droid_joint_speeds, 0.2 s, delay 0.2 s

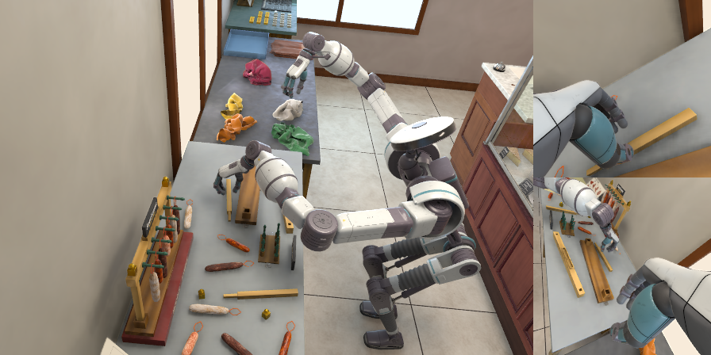R joints -23 107 95 92 115 -89 -19, 657 -454 345, 0 0 -100, 70 72 0, 37, tips 22 29 153, 30 87 155, 6 86 154. L joints 128 24 -84 85 57 -83 69, 912 6 76, 0 0 -100, -99 -14 0, 32, tips 21 -32 154, 30 -83 155, 5 -84 154. Torso joints 277. Base. Camera 758 1468 1332, 0 -78 -62, -100 -6 8

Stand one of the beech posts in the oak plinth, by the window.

[0.00, 0.00, 0.00, 0.00, 0.00, 0.00, 0.00, 0.69, 0.000, 0.000, 0.000, 0.000, 0.000, 0.000, 0.000, 0.000, 0.000, -0.05, -0.01, -0.01, 0.02, -0.05, 0.02, 0.04, 0.74, 0.000, 0.000, 0.000, 0.000, 0.000, 0.000, 0.000, 0.000, 0.000, 0.000, 0.000, 0.000, 0.00]
